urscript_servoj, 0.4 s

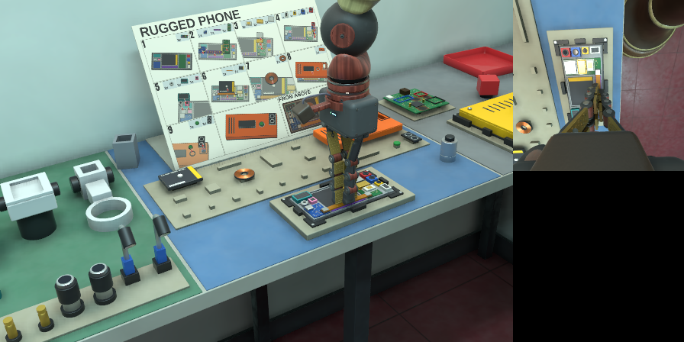R joints -49 31 27 106 1 17 131, 350 366 36, -1 0 -100, -99 -12 1, 0. Torso joints 255. Camera -375 778 545, 83 -29 -48, -36 -93 -6
servoj([-0.8499, 0.5356, 0.4641, 1.8526, 0.0155, 0.2893, 2.2881])
rq_move(255)
set_torso([0.255])

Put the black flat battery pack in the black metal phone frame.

servoj([-0.8499, 0.5252, 0.4633, 1.8598, 0.0157, 0.2916, 2.2880])
